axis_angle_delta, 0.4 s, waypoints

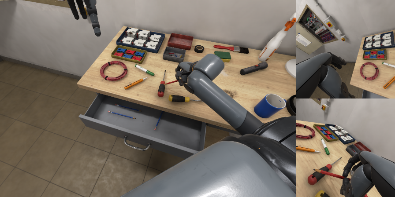R 469 -375 1007, 11 11 -99, 92 -39 6, 0, tips 17 35 108, 24 51 109, 6 44 64, -14 43 56. L 593 -84 1291, 0 0 -100, -100 0 0, 96, tips 17 13 122, 29 -106 123, 6 -107 125, -18 -107 121. Camera 115 -33 1518, 52 -26 -81, -45 -89 0

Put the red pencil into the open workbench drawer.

right position: 1.1 14.3 -0.9; rotation: -0.04 -0.08 -1.00 12.6; thumb: 0.1 0.6 -0.3; index: -0.1 -0.7 -0.5; middle: 0.0 0.0 0.0; ring: 0.0 0.0 0.0
left position: 0.0 0.0 0.0; rotation: -1.00 -0.06 0.04 0.1
